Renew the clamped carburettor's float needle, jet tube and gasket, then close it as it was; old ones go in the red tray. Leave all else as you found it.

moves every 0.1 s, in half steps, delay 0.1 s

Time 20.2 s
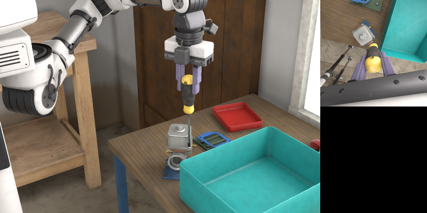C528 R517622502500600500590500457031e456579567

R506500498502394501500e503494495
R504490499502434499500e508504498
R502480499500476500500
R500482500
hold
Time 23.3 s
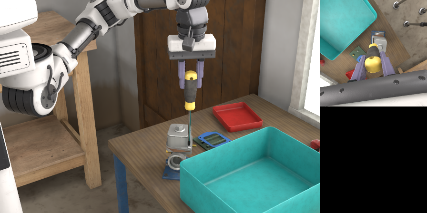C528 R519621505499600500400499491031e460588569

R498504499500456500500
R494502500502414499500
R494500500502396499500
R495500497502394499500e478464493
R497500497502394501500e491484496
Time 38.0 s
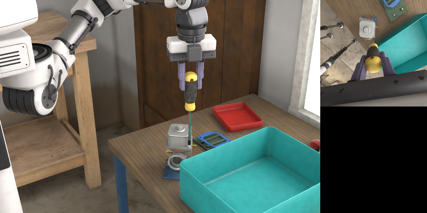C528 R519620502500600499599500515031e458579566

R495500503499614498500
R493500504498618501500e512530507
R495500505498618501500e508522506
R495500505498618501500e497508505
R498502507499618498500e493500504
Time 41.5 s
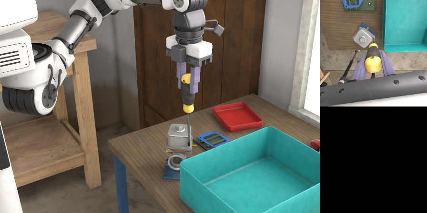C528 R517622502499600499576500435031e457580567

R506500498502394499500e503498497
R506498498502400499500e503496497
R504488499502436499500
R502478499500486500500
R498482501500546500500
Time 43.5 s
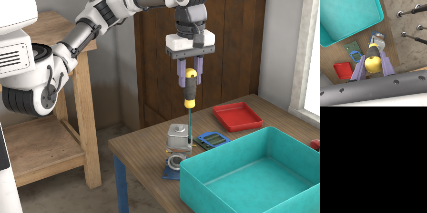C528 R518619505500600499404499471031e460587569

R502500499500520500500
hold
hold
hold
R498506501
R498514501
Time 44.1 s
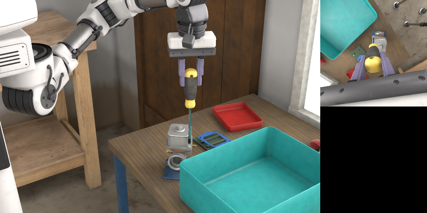C528 R519619505499600499400499491031e461589568

R499514502
R501508502500494500500
R498504501500456500500
R494500500502414499500
R493500498502396499500
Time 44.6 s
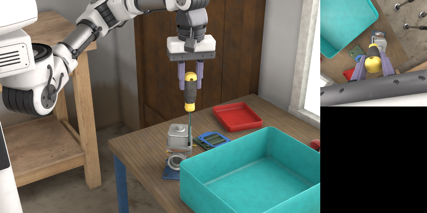C528 R518622506499600499403499478031e460588569

R495500497502394501500
R497500495502394501500e488472493
R497500495502392501500e498494499
R497500495502392499500e499496498
R498500494502392499500e502500499
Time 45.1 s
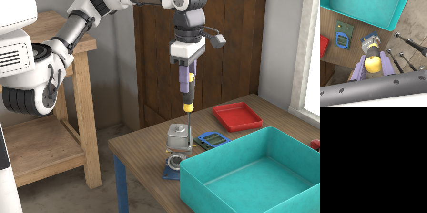C528 R517622504499600499466499406031e455579567

R500500494502394499500e506506500
R500500494502394501500e503498497
R503500495502392499500e503498497
R503500495502392499500e508506500
R505500497502392499500e505498497
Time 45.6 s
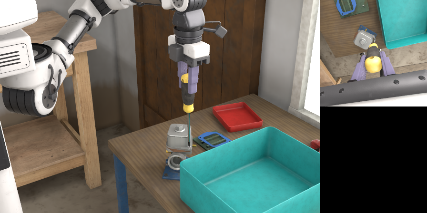C528 R517622503500600499561500421031e456579567

R507500496502392501500e507498496
R507500496502392499500e500488494
R506498498502400499500e501494496
R504488501502438499500e504502499
R502478499500486500500
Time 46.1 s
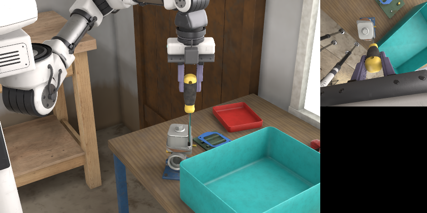C528 R518622502500600499600500508031e457579566

R496484499500546500500
R494494502500594500500e513530509
R495500503498616501500
R495502503498618501500e511532510
R495500503498618499500e506522507
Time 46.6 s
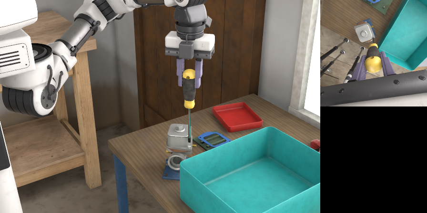C528 R518619502499600500592500460031e460585567

R495500505498618501500e497506505
R498500507500618500500e495500503
R500500508499618498500e497506503
R500500506498620501500e495506505
R502500506498620501500e499502502
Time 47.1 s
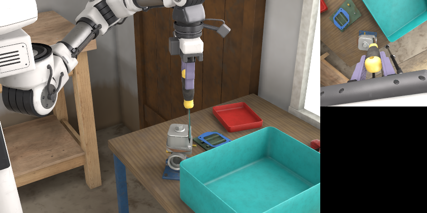C528 R517619504500600500505500400031e460588568

R503500505498618501500e501502502
R505500505498618501500e498494499
R507500504498618499500e498494499
R507500502498612499500e502502499
R504500501500582500500e508506498
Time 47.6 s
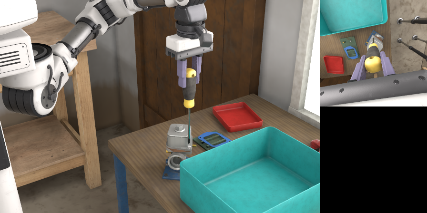C528 R518619505499600499413499452031e460587569

R504500501500546500500e499494498
R502500499500520500500
hold
hold
hold
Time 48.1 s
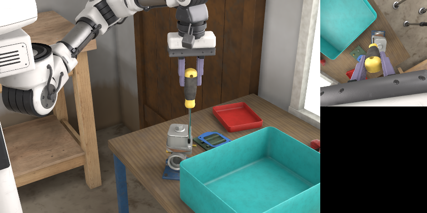C528 R519619505499600500400499492031e460587568

R500506500
R500512500
R501512502
R500508500500492500500
R496504499500456500500
R494500500500416500500
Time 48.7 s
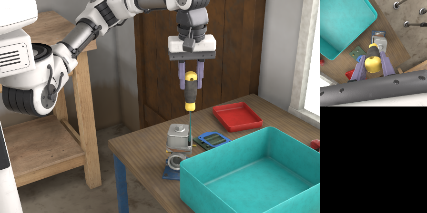C528 R519622505499600500401499489031e460588569

R494500500500396500500
R495500497502394501500e480466493
R495500495502394501500e490480494
R497500495502392499500e498496499
R497500495500392500500e504506501
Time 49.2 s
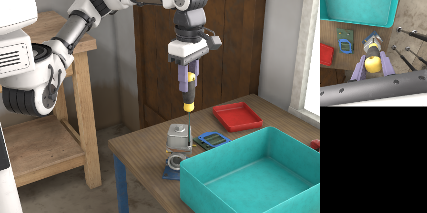C528 R517622505499600500447499415031e455579567

R498500494500392500500e502500499
R500500494500392500500e504500499
R502500491502394499500e508508500
R502500493502394499500e505500497
R505500495500392500500e503500497
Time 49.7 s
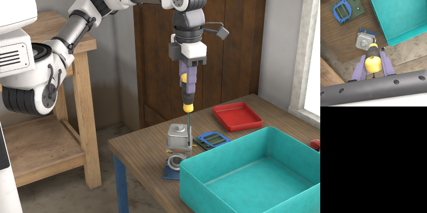C528 R517622503499600500544500410031e456580567

R505500497500392500500e501496498
R505500497502394499500e503496497
R505500497502392499500e506500498
R506498498502400499500e503498497
R504488499502438499500
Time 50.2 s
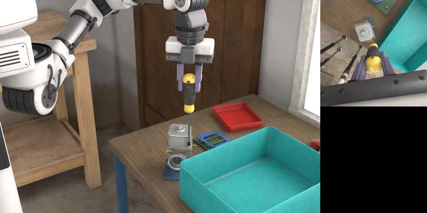C528 R518621502499600499599500490031e457579566

R502478499500486500500
R498482501499546498500
R494494502499594498500
R493502504500614500500e520544511
R494502502500618500500e521544509
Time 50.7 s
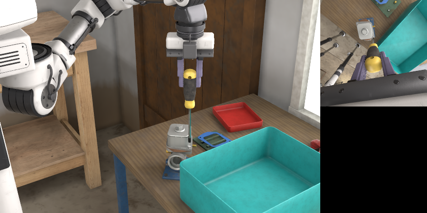C528 R518618502500600499598499481031e459582567

R495500503498618501500e508524506
R495500505498618501500e495502503
R498500507500618500500e501506502
R500500506500618500500e497506505
R502500508498618501500e498500501
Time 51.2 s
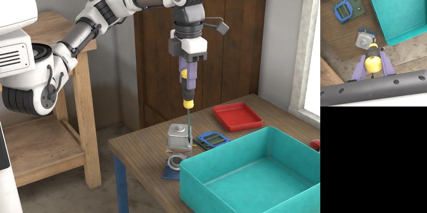C528 R517619503500600500527500404031e461588568

R502498508498618501500e497502503
R503500505498620499500e496498501
R505500505498620499500e496494499
R507500504500618500500e502498499
R507500502500612500500e501496498
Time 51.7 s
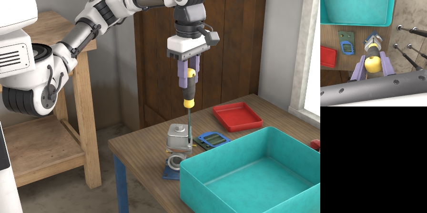C528 R517619505499600499425499434031e460587569

R504500501498582501500
R502500501498546501500e504508501
R502500499500518500500
hold
hold
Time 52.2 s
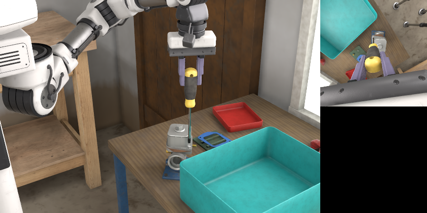C528 R519619505499600499400499491031e461588568

R500500500500500500500
hold
R500506500
R498512501
R499514502
R500508500500494500500
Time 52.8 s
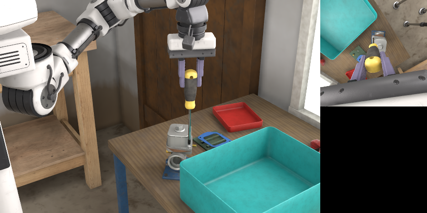C528 R519620505499600500400499491031e461589569

R498504499500456500500
R496504499500416500500
R493504498500396500500
R495504497502392499500e473458493
R497504495502392499500e486478495
